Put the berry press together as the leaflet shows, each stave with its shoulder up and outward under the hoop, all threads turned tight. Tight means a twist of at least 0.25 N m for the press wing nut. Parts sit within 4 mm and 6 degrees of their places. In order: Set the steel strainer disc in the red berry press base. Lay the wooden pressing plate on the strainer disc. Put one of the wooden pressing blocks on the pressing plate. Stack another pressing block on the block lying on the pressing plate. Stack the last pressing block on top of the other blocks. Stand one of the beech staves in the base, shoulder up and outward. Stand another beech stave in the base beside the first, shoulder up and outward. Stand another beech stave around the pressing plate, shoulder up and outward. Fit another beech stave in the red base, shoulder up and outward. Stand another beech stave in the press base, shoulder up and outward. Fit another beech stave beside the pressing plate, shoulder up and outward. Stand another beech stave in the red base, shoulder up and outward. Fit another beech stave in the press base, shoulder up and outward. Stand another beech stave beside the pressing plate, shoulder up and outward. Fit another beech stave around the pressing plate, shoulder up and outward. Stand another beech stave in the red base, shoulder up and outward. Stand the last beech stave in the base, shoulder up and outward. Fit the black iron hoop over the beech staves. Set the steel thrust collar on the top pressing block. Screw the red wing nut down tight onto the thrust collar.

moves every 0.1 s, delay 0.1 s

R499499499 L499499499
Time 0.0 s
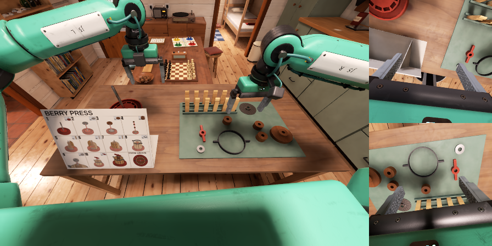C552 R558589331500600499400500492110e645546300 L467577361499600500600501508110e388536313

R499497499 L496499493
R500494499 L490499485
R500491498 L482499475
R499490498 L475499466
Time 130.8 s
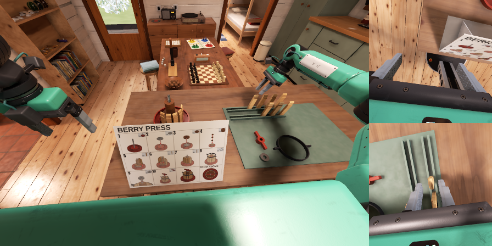C552 R610619400466594497492500600032e640561308 L423577300500600500600500509110e345547256

hold
R500504498
R501510498500501500494
R501514499
R500515499500500500496
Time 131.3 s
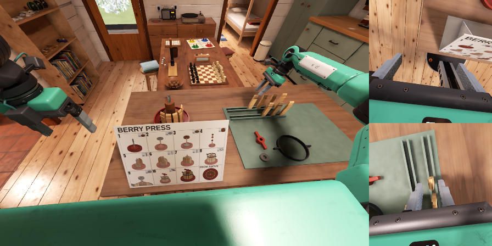C552 R610622399466594497493500600026e640563308 L423577300500600500600500509110e345547257

R499513499
R500510499
R500506499
R500502499501500499478
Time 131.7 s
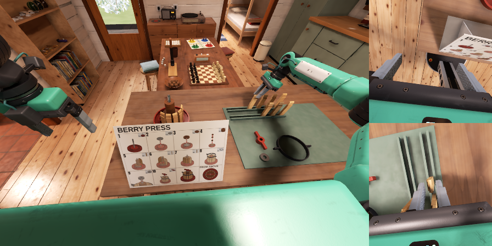C552 R610628400466594497492500600022e640565308 L423577300500600500600500509110e345547256

R500500499
R500499499500500500500
hold
R499498499
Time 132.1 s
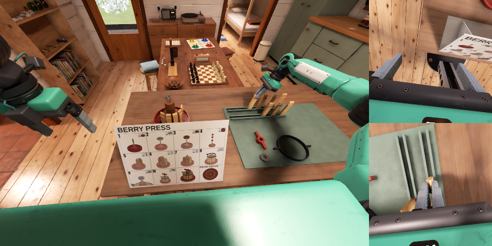C552 R610628400466594497492500600007e640565308 L423577300500600500600500509110e345547257

R499488498
R499476498
R497461498500501500500
R493453499500502500500
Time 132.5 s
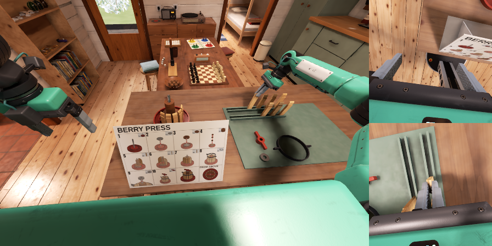C552 R610622399466594498492500600007e640562307 L423577300500600500600500509110e344547256

R480448503500504500500e495479504
R465450506500507500500
R452458511500510500500
R444468513500513500500
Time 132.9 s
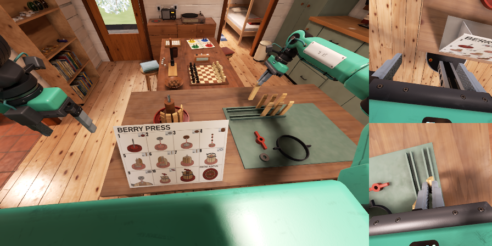C552 R599601401466594500501500600007e637554310 L423577300500600500600500509110e344547257

R440476514500514500500
R438481513500514501500
R436486511500514501500e474489521
R436490510501514500500e472488521
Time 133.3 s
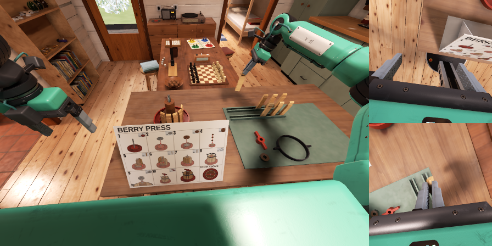C552 R574592407467594507521500598007e628549318 L423577300500600500600500509110e345547256

R435493507501514500500
R435496505500514500500
R435498502500514501500
R435500499501514500500
